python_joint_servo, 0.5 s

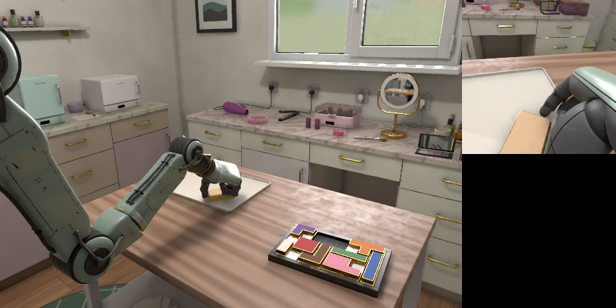R joints 13 12 106 -4 -73 46, 683 -134 33, 36 31 -88, 65 -76 -1, 56, tips 19 5 149, 19 108 150, 8 52 90, -13 49 80. Torso joints 625. Base. Camera -239 -572 520, 86 37 -33, 39 -92 -3
arm.servo_j([0.226, 0.205, 1.853, -0.071, -1.266, 0.797])
arm.gripper.move(0.056)
arm.move_thumb(0.019, 0.005, 0.149)
arm.move_index(0.019, 0.108, 0.150)
arm.move_middle(0.008, 0.052, 0.090)
arm.move_ring(-0.013, 0.049, 0.080)
torso.move(0.625)
base.move(0.000, 0.000, 0.000)

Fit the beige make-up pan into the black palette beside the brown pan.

arm.servo_j([0.227, 0.200, 1.851, -0.071, -1.255, 0.797])
arm.gripper.move(0.047)
arm.move_thumb(0.019, 0.012, 0.149)
arm.move_index(0.019, 0.101, 0.150)
